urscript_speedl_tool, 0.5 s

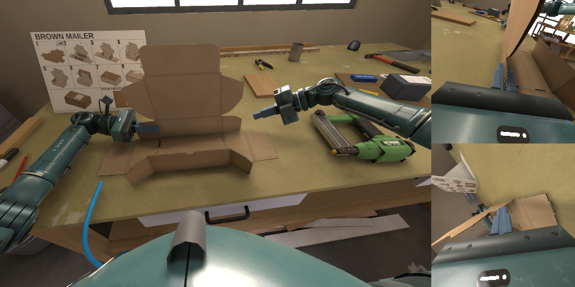R 144 341 469, -85 51 15, 47 85 -23, 0. L -203 362 430, 98 17 12, 12 0 -99, 3. Base. Head -7 46. Camera 416, 0 72 70, 100 0 0

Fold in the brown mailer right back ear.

speedl(in_tool([0.014, -0.039, 0.132, 0.08, -0.01, -0.07]), a=5) # right
rq_move(255) # right
speedl(in_tool([0.000, 0.000, 0.000, 0.00, 0.00, 0.00]), a=5) # left
rq_move(255) # left
set_base([0.000, 0.000, 0.000])
set_head([0.00, 0.00])
